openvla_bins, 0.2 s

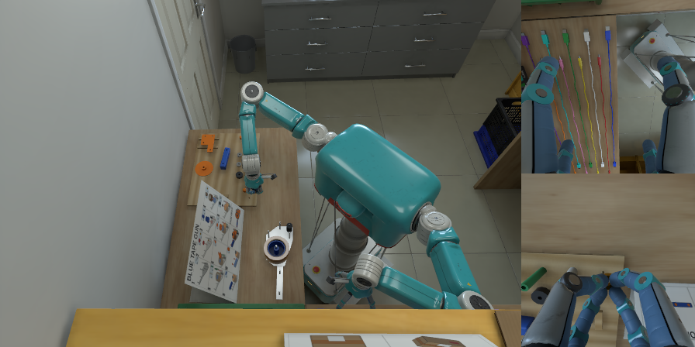R -24 75 1600, 6 54 84, -71 62 -35, 6, tips 0 -9 121, 11 0 122, 0 10 122, -10 0 122. L 300 378 1136, 5 55 83, -66 -61 44, 126, tips 0 73 123, 73 0 123, 0 -73 123, -73 0 123. Camera 1476, -5 -55 -83

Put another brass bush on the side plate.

148 152 109 129 133 136 0 128 128 127 127 128 126 128 127 126 129 128 126 128 128 128 128 128 128 255 128 128 128 128 128 128 128 128 128 128 128 128
